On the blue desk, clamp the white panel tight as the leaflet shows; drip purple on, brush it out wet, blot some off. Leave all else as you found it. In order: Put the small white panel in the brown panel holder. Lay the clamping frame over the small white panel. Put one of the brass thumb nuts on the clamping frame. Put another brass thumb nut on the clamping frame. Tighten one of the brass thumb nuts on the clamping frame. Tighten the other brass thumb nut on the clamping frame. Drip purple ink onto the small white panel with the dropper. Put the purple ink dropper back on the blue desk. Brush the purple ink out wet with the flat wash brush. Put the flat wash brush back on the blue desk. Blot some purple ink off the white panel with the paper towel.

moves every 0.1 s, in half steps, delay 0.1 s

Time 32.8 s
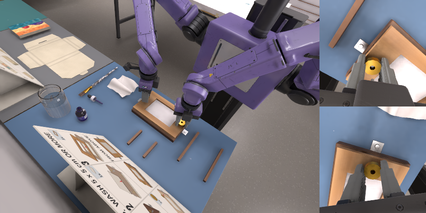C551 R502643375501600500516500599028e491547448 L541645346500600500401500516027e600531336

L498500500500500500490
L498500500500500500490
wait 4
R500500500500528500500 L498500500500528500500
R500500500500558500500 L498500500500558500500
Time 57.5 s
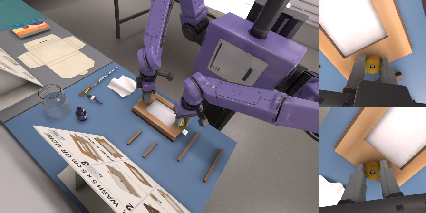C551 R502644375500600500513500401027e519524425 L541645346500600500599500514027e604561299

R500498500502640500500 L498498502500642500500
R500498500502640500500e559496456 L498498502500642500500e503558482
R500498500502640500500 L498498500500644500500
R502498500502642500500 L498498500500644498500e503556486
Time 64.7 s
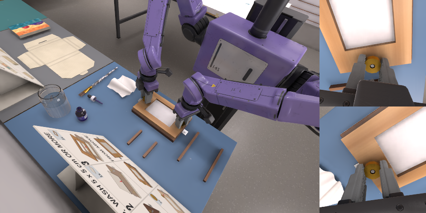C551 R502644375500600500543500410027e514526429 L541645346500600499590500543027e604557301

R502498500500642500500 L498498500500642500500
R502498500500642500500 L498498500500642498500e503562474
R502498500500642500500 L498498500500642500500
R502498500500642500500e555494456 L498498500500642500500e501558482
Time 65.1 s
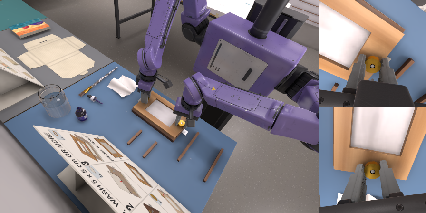C551 R502644375500600500462500407027e525522421 L541645346500600500593500463027e604566297

R502498498500642500500 L498498500500642500500
R502498498500642500500 L498498500500644500500e503558486
R502498498500644500500 L498498500502644500500
R502498500500644500500 L500498500502646500500e502558492
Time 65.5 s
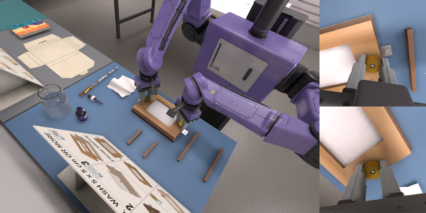C551 R502644375500600500407500464027e534522413 L541645346500600499536499407027e605575294

R502498500500636500500 L500498500502636500500
R502498502500618500500 L502498500500620500500e501548496
R502500500500586500500 L502500500500588500500
R500500498500548500500 L502500498500550500500
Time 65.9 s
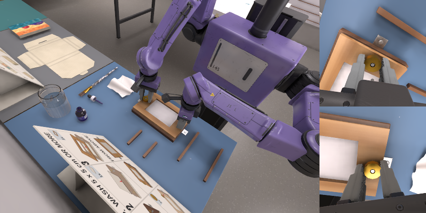C551 R502644376500600500407500538027e543523407 L540645346500600500462500407028e605584293

hold
L500500498
hold
hold
R502500500500504500518 L500500498500504500519
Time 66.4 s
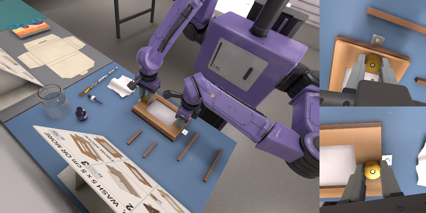C551 R502644375500600500413500549028e545523404 L540645346500600500451500413027e605587293

hold
hold
hold
hold
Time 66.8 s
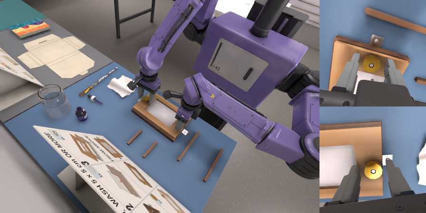C551 R502644375500600500414500551046e545523404 L540645346500600500449500414046e605587292

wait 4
R500502500
hold
hold
hold
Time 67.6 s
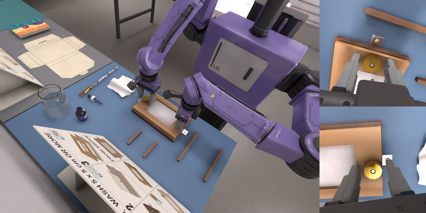C551 R502645375500600500414500551046e545523404 L540645346500600500449500414046e605587292

R498484500500492500500 L502484500498492500500
R496464499500478500540e513490529 L502466500498480498540
R492438500500448500540e512480551 L504438499497450493540
R487422502500424500540e505476568 L509424496498426489539
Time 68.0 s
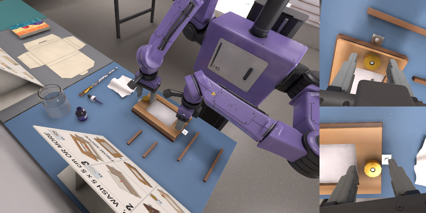C551 R502641375500600500410500545069e546522406 L541642346501600500455500411070e605585293

R484426501500416500500e493476568 L511426494498416489500
R485442503502420498500e444478589 L511440496498422489500
R485454503502428498500e389488621 L509452496500430490500
R480456500500426500500e361502640 L509456494500428488500
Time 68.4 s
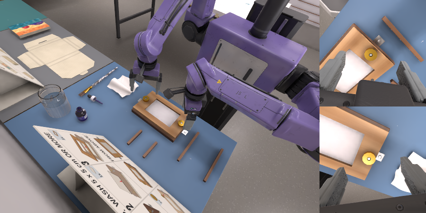C551 R500630376500600500400500499094e545518418 L543630345507600500499500400094e606572294

R465448499498410502500e366522635 L516448493503412486500
R453440501498390502500e389536611 L525438488505392485500
R443438501500376502500e405544590 L534432480509376485500
R436442502502372502500e417550572 L542436473513372486500
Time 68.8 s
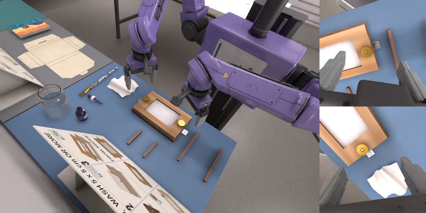C551 R494621376501600499416500446094e522520440 L545621344512599507551500414094e609561296

R430452503502370502500e420556556 L547448468516370489500
R424460504500370500500e424560544 L550462465518370491500
R420470505500370500500e426564535 L555480460518370493500
R418478504500370500500e432566526 L555494456519370496500
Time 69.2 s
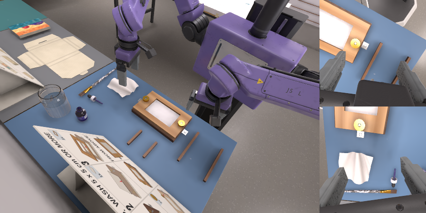C551 R482612376500600500477500403094e508529451 L553612338505597524596501474094e625552294

R416488504500368502500e436568516 L554510453518372499500
R414496504500368502500e441568509 L550522455520374504500
R413504506500368502500e445568502 L545538456517384507500
R413512506502370502500e452564497 L540548461513400507500
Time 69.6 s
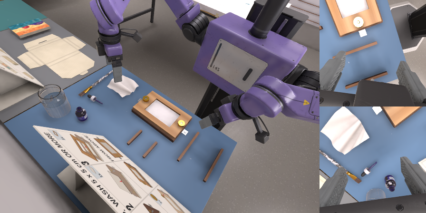C551 R468610376500600500552499414094e497541455 L562614330483594531588501547094e649554292

R416522504500370502500e457562492 L532548470507430505500
R418530502500368502500e460560486 L522540480504458503500
R422540503500368500500e464560487 L512526490502482500500
R428548502500368500500
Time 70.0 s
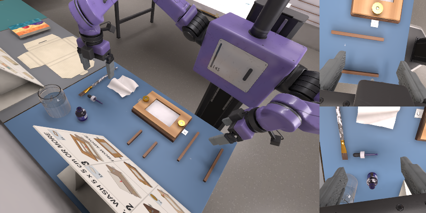C551 R453614377500600500597500475094e489552454 L567622326468591525562500578094e666561293

R436558504500368502500
R447566502500370502500
R457574500498376502500
R467576500498388502500e481552492
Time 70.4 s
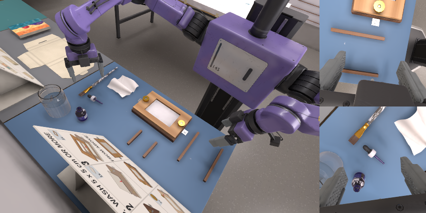C551 R442623378501600501587499549094e484561451 L568623325468591525561500579094e666562293

R480568498498414502500e486544497
R490552498500442502500e490534498
R496530497e496516499
hold
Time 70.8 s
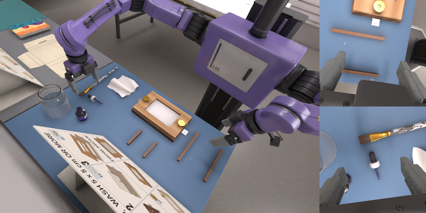C551 R439634378500600500554499584094e481569450 L568623325468591525561500579094e666562293

hold
hold
hold
R500510498500498500460
R500524498500496500460
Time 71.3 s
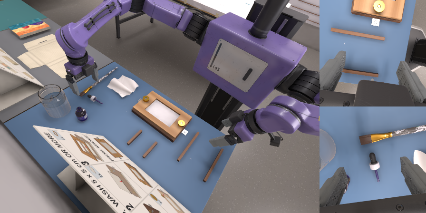C551 R439635378500600500552500585094e481570449 L568623325468591525561500579094e666562293

R500550498500496500460
R500568500500496500471
R500574500500496500500
R500570500
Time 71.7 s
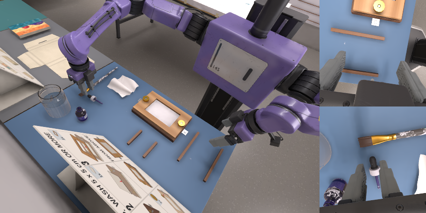C551 R439644378500600500550500587026e480571448 L568623325468591525561500579094e666562293

R500552500
R500534500
R500516500
hold
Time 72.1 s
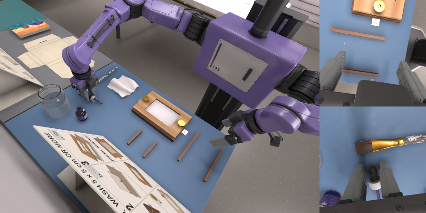C551 R439652378500600501549499587026e480574447 L568623325468591525561500579094e666562293

hold
hold
R500500500498500500497
R500500500500500500496
hold
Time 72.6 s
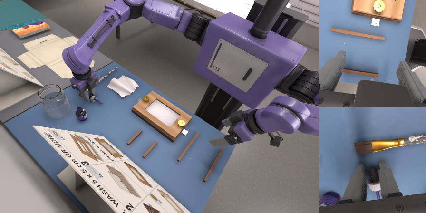C551 R439653378500600500549500587023e480575447 L568623325468591525561500579094e666562293

R500500500500500500497
hold
R500500500500500500497
hold
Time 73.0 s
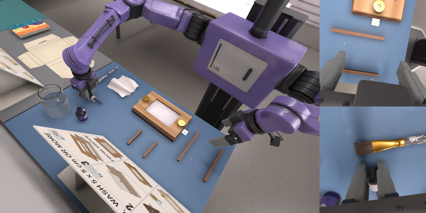C551 R439653377500600500549500587019e480575447 L568623325468591525561500579094e666562293

R500500500500500500497
hold
R500498500500500500497
hold
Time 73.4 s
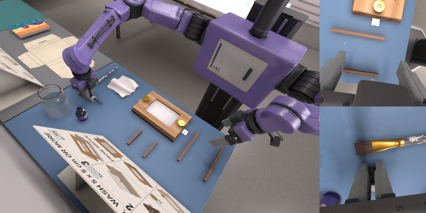C551 R439653377500600500549500587013e480575447 L568623325468591525561500579094e666562293

hold
hold
R506486499
R513470496500498500500
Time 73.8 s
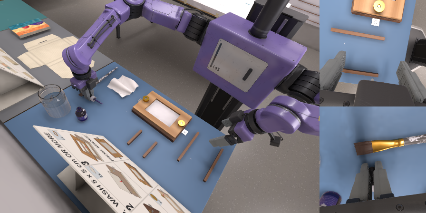C551 R439653378500600500549500587011e480575447 L568623325468591525561500579094e666562293

R532446492500494500500e505486517
R553428488500488500500
R574422484503482507500
R591424481506478513500
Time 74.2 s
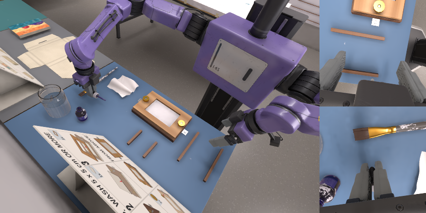C551 R444644376500600500546500589011e480572450 L568623325468591525561500579094e666562293

R602434479513476527500
R606442478517474540500
R608450478519474550500e515446476
R610456477518474556500e518436459
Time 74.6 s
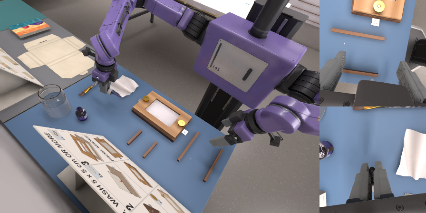C551 R461632373482598505532501595011e483565452 L568623325468591525561500579094e666562293

R613462475517474558500e522430437
R613466473515474560500e533420413
R614472471513474560500e548414391
R616478469509474559500e565412372
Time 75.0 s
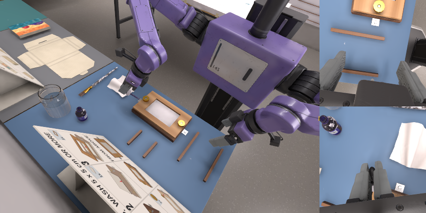C551 R480626369449585509517501598011e486554443 L568623325468591525561500579094e666562293

R614488471507474558500e587418356
R609498472505476556500e607432346
R594512475503482545500e607456356
R575522480502488533500e597478380
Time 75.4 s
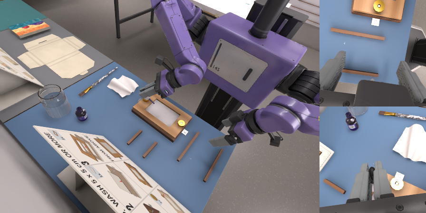C551 R499624364422563502503500600011e500540420 L568623325468591525561500579094e666562293

R549526487501494518500e563496418
R525524495
R511514498
hold
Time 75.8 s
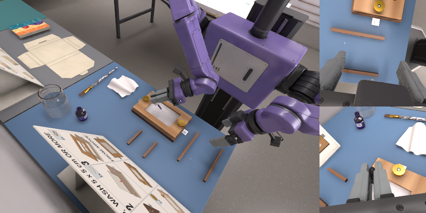C551 R507628362415553499499500600011e513537403 L568623325468591525561500579094e666562293

L500500500
hold
hold
R500500502500500500497
hold
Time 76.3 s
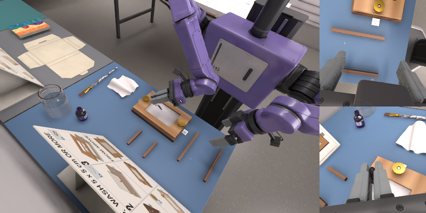C551 R508628362415553499499500600011e513538402 L568623325468591525561500579094e666562293

hold
R500500500500500500497
hold
hold
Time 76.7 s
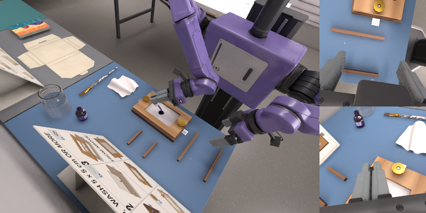C551 R508628362415553499499500600006e513537402 L568623325468591525561500579094e666562293

hold
hold
R491490502498500498500
R478482506499502494500
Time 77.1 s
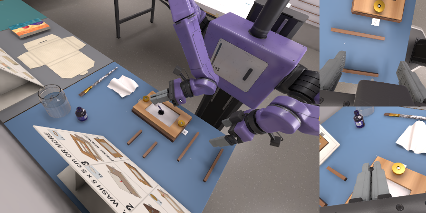C551 R508628362415553499499500600006e513538402 L568623325468591525561500579094e666562293

R451474513500506480500
R423476520498512467500e403524622
R399486527497518453500e385550653
R386502531495524444500e390574660
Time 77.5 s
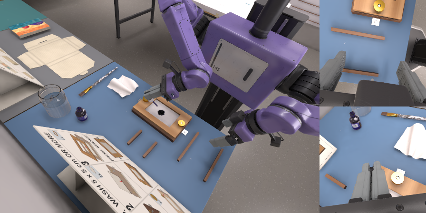C551 R499624364423564502503500600006e505538413 L568623325468591525561500579094e666562293

R382516532493526440500
R384526532491526439500
R384532531487526438500
R386536529485526438500
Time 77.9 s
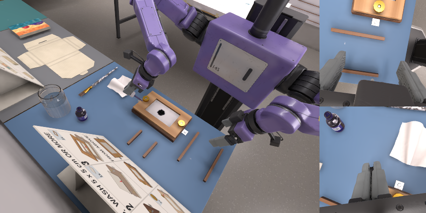C551 R479627369451587509518500598006e488551439 L568623325468591525561500579094e667562293

R387540527483528440500
R389544525480526443500e481570545
R390550523481528451500e483562523
R391558524483526462500
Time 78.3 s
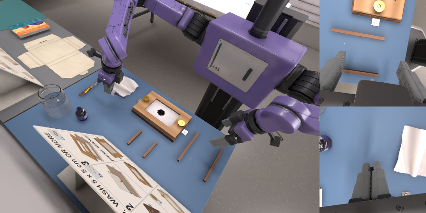C551 R460634373486599505533500594006e483564451 L568623325468591525561500579094e666562293

R398564521488524477500
R411568519494522491500
R432564513498516498500
R453558509
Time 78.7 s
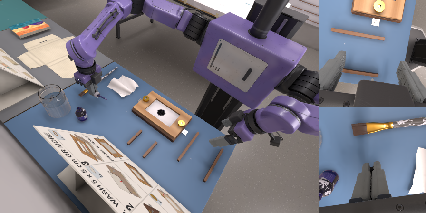C551 R443645377501600500547500588006e481572450 L568623325468591525561500579094e666562293

R475544503
R487530502
hold
R500506500500500502500
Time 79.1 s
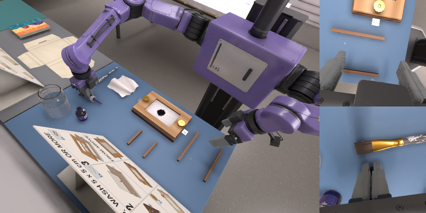C551 R438652378501600500549499587006e480575447 L568623325468591525561500579094e666562293

hold
hold
hold
R500498500500500500507
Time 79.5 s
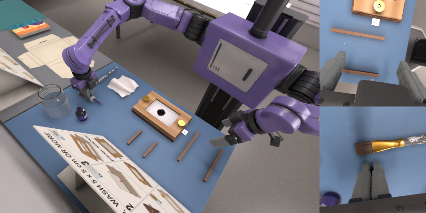C551 R438653378500600500549500587006e480575447 L568623325468591525561500579094e666562293

hold
hold
R500500500500500500497
hold
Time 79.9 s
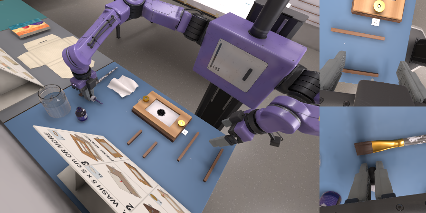C551 R438653378500600500549500587013e480575447 L568623325468591525561500579094e666562293

hold
R500500500500500500507
hold
hold
